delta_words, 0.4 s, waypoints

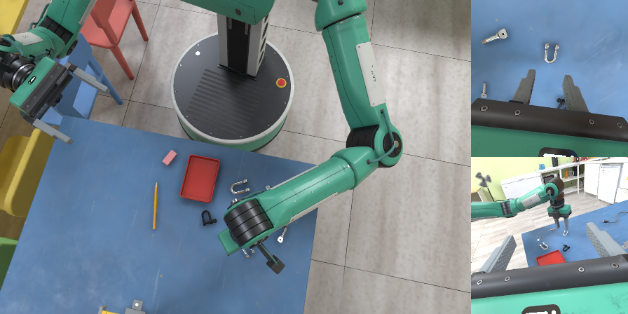R -288 632 262, 86 11 -49, -49 -1 -87, 110. L 28 857 33, 0 100 -9, -87 -5 -48, 43. Camera 1727, 1 96 27, 100 -1 0

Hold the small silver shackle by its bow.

R right 1 away 1 tipaway 0 L left 4 down 32 near 2 tipaway 5 ccw 3
